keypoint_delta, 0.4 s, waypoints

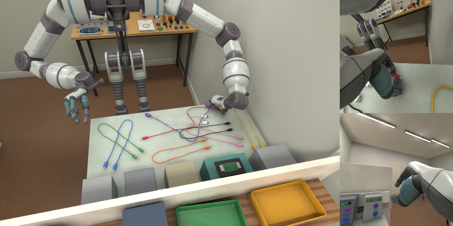R -371 707 549, 32 48 -82, -37 -73 -57, 16, tips 21 32 153, 23 83 155, 8 54 93. L 346 944 841, 12 98 13, 71 1 -71, 14, tips 24 -34 133, 26 -83 135, 8 -54 93. Base. Camera 943, 3 76 65, 100 -4 0

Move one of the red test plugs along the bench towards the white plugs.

R491544515545489519514516510t500500500i499500500m500500500 L500501500504499497497499503t500501500i500500500m500500500 B500500500
